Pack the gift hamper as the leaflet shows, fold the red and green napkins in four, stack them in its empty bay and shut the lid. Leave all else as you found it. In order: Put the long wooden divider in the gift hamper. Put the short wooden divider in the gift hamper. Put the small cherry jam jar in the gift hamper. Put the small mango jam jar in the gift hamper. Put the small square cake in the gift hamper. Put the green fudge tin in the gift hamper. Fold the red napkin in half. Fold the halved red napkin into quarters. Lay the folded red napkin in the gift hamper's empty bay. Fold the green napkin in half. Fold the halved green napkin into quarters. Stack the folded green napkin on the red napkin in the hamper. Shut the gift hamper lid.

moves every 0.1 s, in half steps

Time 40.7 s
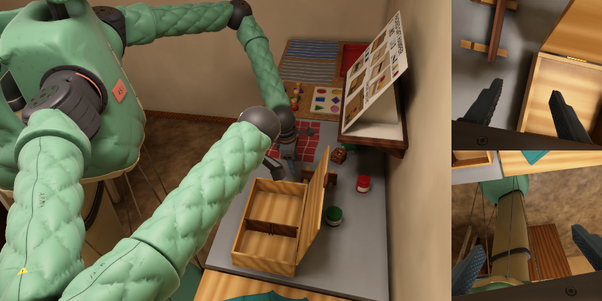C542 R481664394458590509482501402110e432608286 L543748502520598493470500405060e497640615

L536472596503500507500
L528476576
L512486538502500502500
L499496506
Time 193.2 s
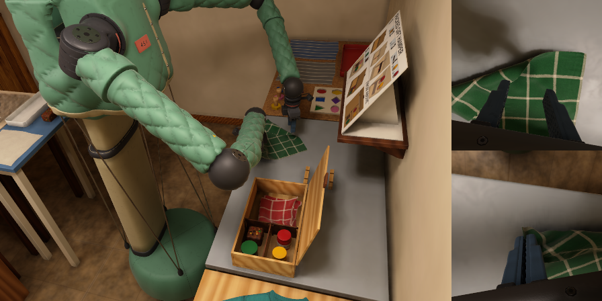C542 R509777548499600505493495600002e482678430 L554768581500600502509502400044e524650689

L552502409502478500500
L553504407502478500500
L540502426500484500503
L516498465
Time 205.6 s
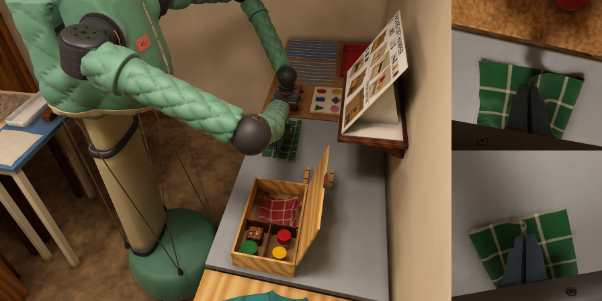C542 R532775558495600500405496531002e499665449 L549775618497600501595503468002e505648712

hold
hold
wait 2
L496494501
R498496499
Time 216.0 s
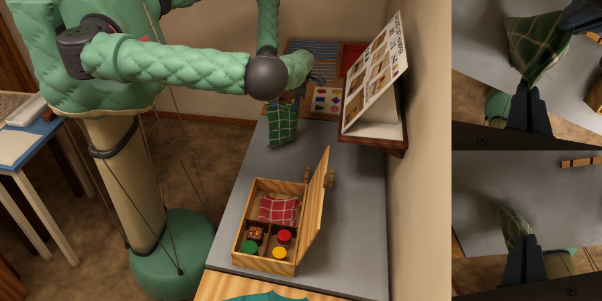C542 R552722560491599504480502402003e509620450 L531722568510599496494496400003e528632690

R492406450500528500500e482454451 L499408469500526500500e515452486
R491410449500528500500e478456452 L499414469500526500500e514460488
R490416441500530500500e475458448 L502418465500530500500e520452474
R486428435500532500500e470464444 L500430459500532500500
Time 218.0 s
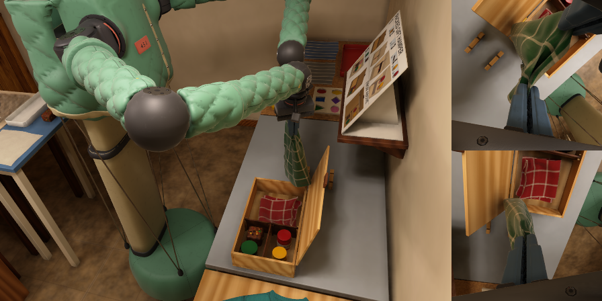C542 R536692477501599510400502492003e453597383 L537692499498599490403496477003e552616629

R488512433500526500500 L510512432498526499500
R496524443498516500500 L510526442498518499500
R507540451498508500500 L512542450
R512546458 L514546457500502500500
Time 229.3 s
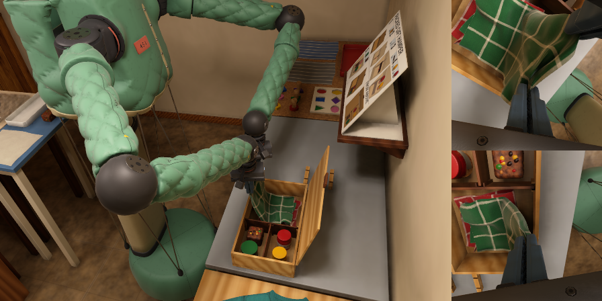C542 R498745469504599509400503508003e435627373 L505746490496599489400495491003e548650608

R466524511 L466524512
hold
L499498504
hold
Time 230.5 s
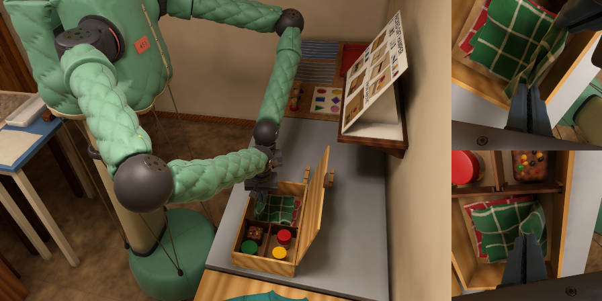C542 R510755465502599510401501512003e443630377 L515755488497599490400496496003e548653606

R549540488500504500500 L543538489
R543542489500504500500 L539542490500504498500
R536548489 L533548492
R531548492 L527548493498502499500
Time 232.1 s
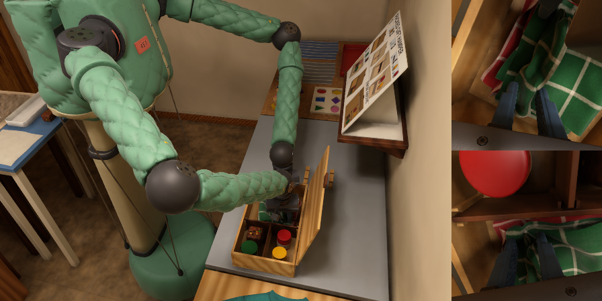C542 R529777460512599507402511515024e453643385 L532777483508599486400508500024e544662601

R532486494488500460500 L545488491488500460500
R528478495488500462500 L544482487488500462500
R521470495490500469500 L539474490490500467500
R511448501493500481500e490492492 L519452495493500479500
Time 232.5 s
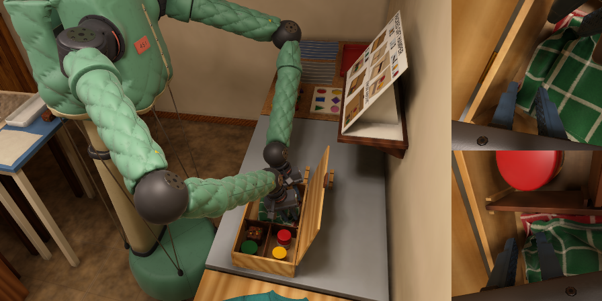C542 R535773458538593499408537513024e446648382 L542774481534592479406534498024e544661600

R499432502e495468489 L500434502
R492424500500500498500e490462486 L491428504
R481430490500500500510e481458480 L487428499500498502506
R460446464 L485422481503484505500
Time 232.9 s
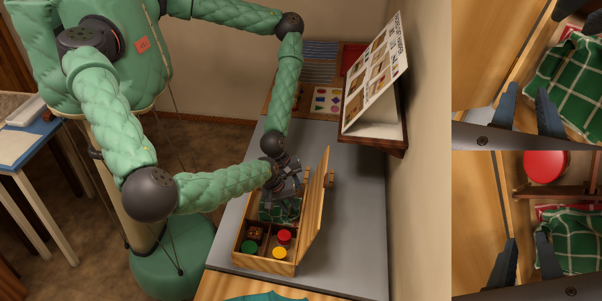C542 R533759457541591498409540513028e442639378 L541760480537590478407537497024e547653602

R442458438500500500515 L482416461504470509514
R430466425 L479412448505462511500
R429466423500500500509 L481412447505458513510
R432468426e414468470 L488412451504458516500
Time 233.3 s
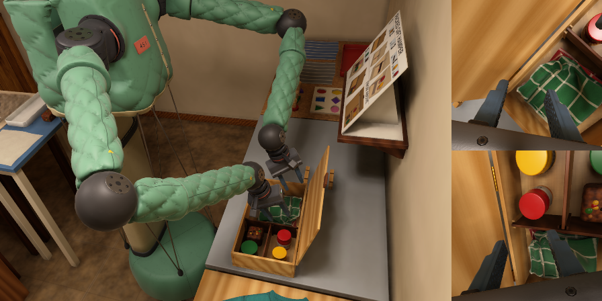C542 R522752444541591498409541513052e421632369 L538744472534593488408531477047e547647591

R435466429500500500508e413466474 L496412458504456516512
R436466431e408468477 L505410462502452516500
R435466427500500500509e398470480 L513408460500448516513
R431468428e389484486 L525414461498446517500
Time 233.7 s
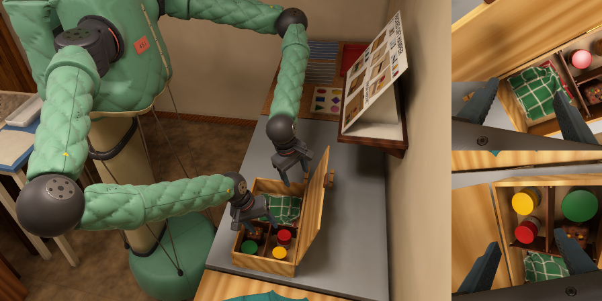C542 R506745426541591499410541513069e399625363 L538723461523597502420520443073e546642582

R432466424498500500505e385492491 L536418460497444519500
R432466424 L548426461494444518500
R435466427500500500500 L556434459492444516500
R435466427 L563440456489446515500
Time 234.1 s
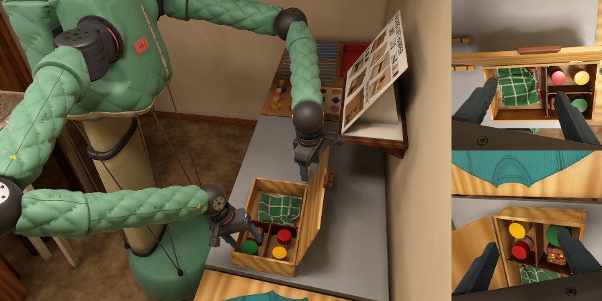C542 R491738409541591498409541512074e372622362 L548707451508600504449508415073e545640576

R432468426 L566446457489448515500
R433466428 L539468474492468508500
R436468431
R459478459
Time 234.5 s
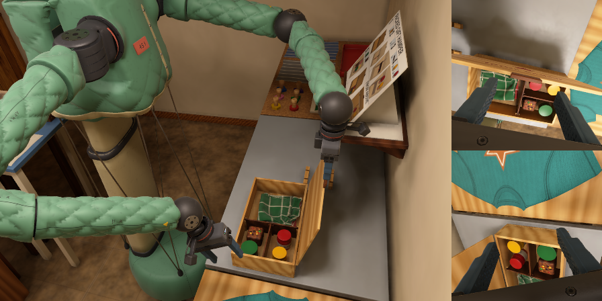C542 R477732393541591499409541512074e347620367 L557701445500600500472500404073e544640572

R485490487
hold
hold
hold
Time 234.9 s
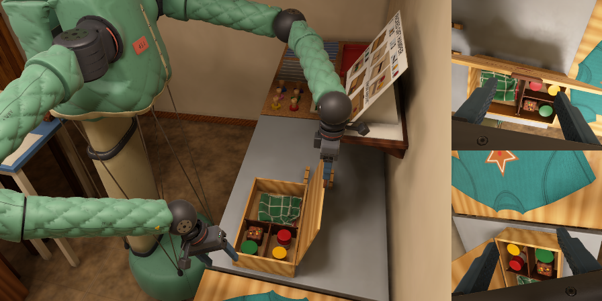C542 R476731391541591499409540512074e345620367 L557701445500600500471500404073e544640572

hold
L495492503
L495492503
hold
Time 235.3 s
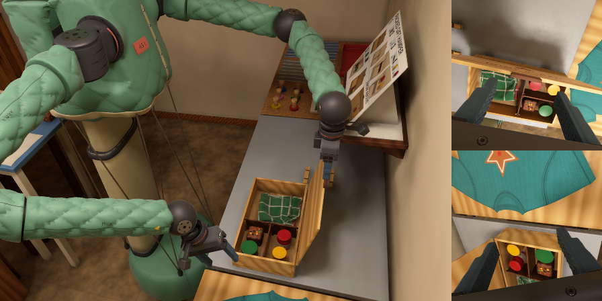C542 R476731391541591498409540513074e344619367 L557700445500600500471500404073e544639572

hold
hold
L473522523498500492497
L445546542496500484500
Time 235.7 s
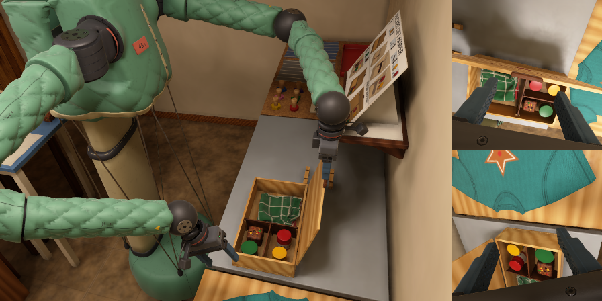C542 R476731391541591499409540513074e345619367 L555702446502600499471500404073e545640574

L436562551493500481500
L442566549493500481495e498546533
L447576546496500483500e494550524
L455578542496500484500
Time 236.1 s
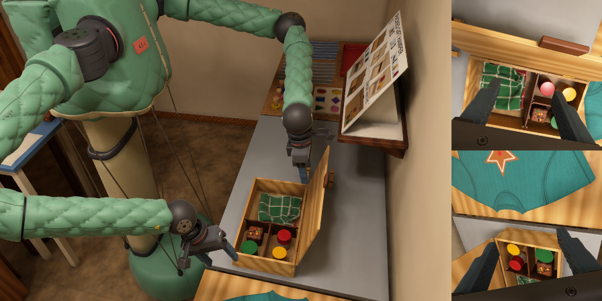C542 R476730391541591498409541513074e344619367 L543717456517598495471500404065e546648585

L457580542496500484500
L457582544496500484495
L457580542494500485500
L456582546494500485500
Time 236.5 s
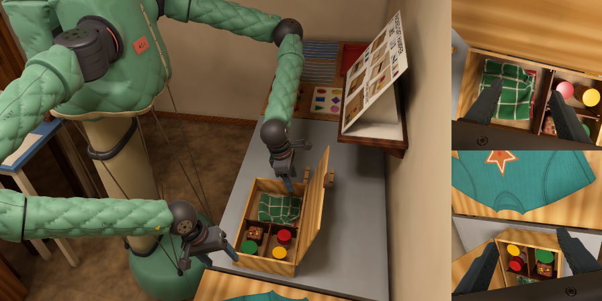C542 R476731391541591499409540513074e345620367 L534735464528596492471500404060e545656591

L458580547497500486500
L458580547497500488500
L458580547498500490500e480556517
L462580546498500492500
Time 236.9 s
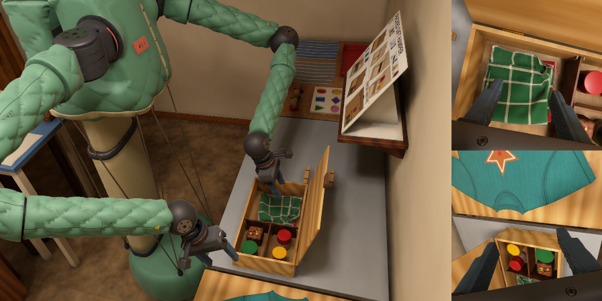C542 R476731391541591498409540513074e345619367 L525753474536592489471500404060e542666596

L477578532499500494500
L496576516
L507572502
L512570499
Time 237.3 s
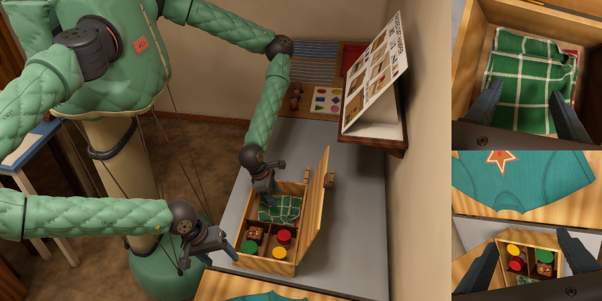C542 R476731391541591498409540513074e345619367 L523770478539592489471501404060e538675597

L519550495
L524530496
L533512494
L543502489
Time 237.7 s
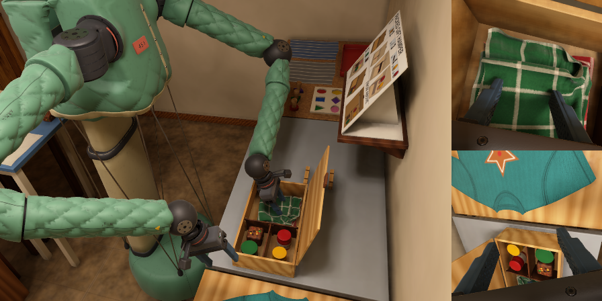C542 R476731391541591498409540513074e345619367 L527779477539592489471501404060e536678596

L548496486
L544492487
L525468494
L502442501
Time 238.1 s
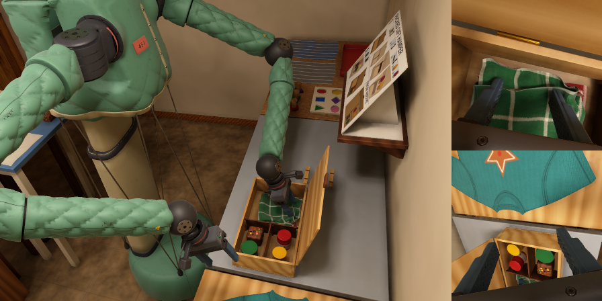C542 R476731391541591498409540513074e345619367 L537778474539592489471501404060e537675594

L485424506
L475416508e514472507
L476414510
L478420510
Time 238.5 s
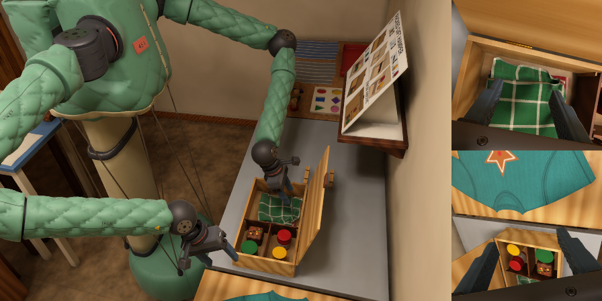C542 R476731391541591498409540513074e345619367 L534762475539591489471500404060e541668598

L485452506
L493480504
hold
hold
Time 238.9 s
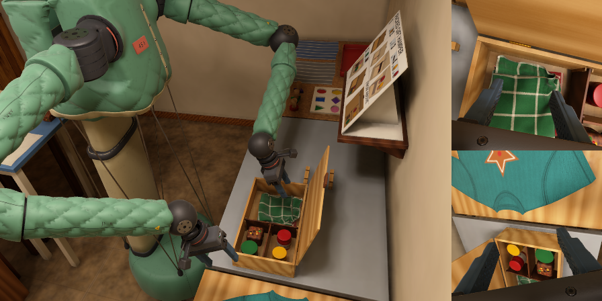C542 R476731391541591498409540513074e345619367 L532754475539592489471500404060e542665598

hold
hold
hold
L500498502
hold
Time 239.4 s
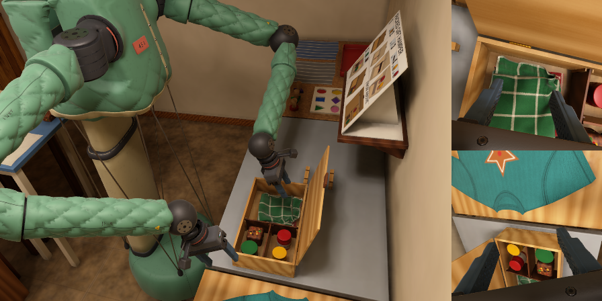C542 R476731391541591498409540513074e345619367 L532754475539591489471501404060e542665598

hold
hold
L494528518500500508482
L488562536502500518464
L488576544506500523500
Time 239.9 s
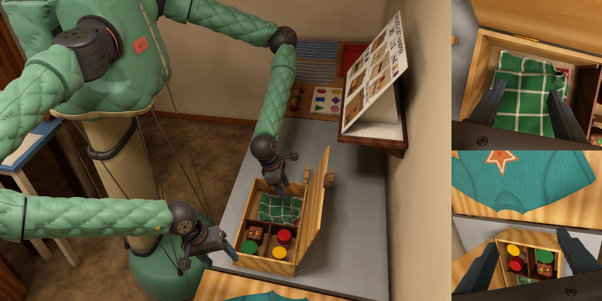C542 R476731391541591499409540513074e345619367 L531761479533594490471500404043e541668601

L492574543508500525475
L496568532507500521500
L502556518504500516500
L510540506
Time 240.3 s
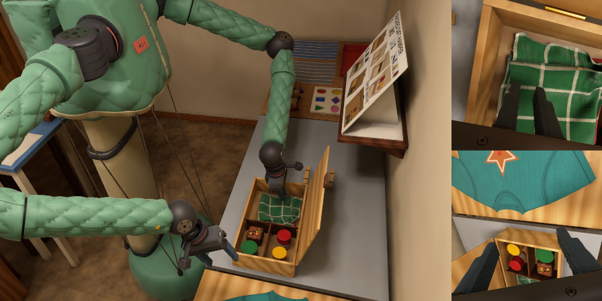C542 R476731391541591498409540513074e345619367 L530776485518598494471500404018e539674604

L518526500501500504500
L525512494
L531502492
L531496492
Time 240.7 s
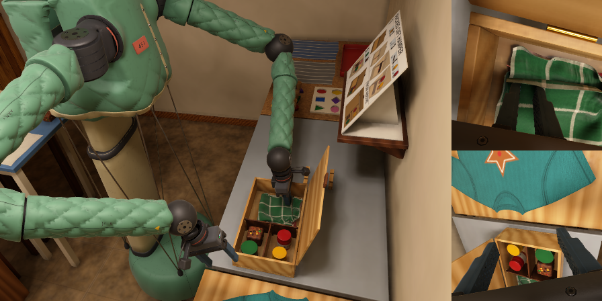C542 R476731391541591498409540513074e345619367 L535780484516599495471500404018e538675603

L529494493
L523490494
L516482498
L504464499499500496500
